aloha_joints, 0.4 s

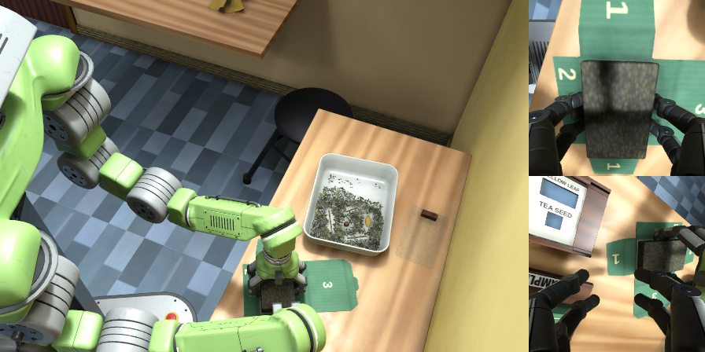R joints 9 -21 96 42 130 162 20, 479 -179 880, 1 34 -94, 2 94 34, 55, tips 18 -42 147, 18 29 147, -18 30 147, -18 -31 147. L joints -30 -5 71 45 123 144 -28, 472 -32 799, 0 0 -100, 100 -2 0, 74, tips 18 46 147, 18 -44 147, -18 -44 147, -18 46 147. Torso joints 592. Base. Camera 410 -546 1907, 4 60 -80, 100 -8 0
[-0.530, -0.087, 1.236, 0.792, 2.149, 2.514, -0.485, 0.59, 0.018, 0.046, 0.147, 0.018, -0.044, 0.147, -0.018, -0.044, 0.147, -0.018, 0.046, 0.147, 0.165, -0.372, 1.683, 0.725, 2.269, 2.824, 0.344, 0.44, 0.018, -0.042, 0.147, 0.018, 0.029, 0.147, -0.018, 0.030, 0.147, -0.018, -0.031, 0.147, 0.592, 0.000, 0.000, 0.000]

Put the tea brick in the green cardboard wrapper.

[-0.531, -0.086, 1.261, 0.778, 2.132, 2.536, -0.501, 0.62, 0.018, 0.049, 0.147, 0.018, -0.045, 0.147, -0.018, -0.045, 0.147, -0.018, 0.047, 0.147, 0.165, -0.373, 1.684, 0.725, 2.269, 2.824, 0.344, 0.22, 0.018, -0.023, 0.147, 0.018, 0.020, 0.147, -0.018, 0.020, 0.147, -0.018, -0.020, 0.147, 0.592, 0.000, 0.000, 0.000]
